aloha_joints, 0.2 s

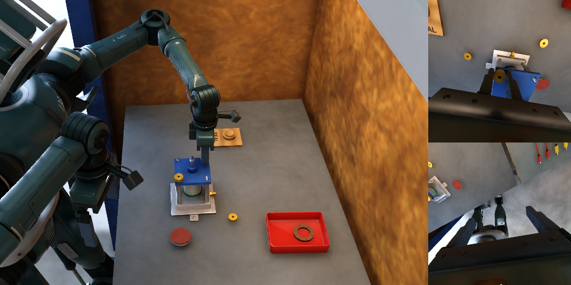R joints 132 53 -95 125 -53 99 -106, 299 -186 366, 0 0 -100, 0 -100 0, 110. L joints 102 58 -112 113 -88 77 -116, 416 263 135, -1 1 -100, 19 -98 -1, 24. Torso joints 446. Base. Camera 610 -768 1105, -12 74 -66, 98 17 2
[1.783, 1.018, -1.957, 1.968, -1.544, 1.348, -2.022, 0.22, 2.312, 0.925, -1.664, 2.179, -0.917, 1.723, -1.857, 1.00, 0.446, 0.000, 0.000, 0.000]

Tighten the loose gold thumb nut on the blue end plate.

[1.784, 1.016, -1.955, 1.968, -1.543, 1.349, -2.038, 0.00, 2.312, 0.926, -1.664, 2.180, -0.917, 1.723, -1.858, 1.00, 0.446, 0.000, 0.000, 0.000]
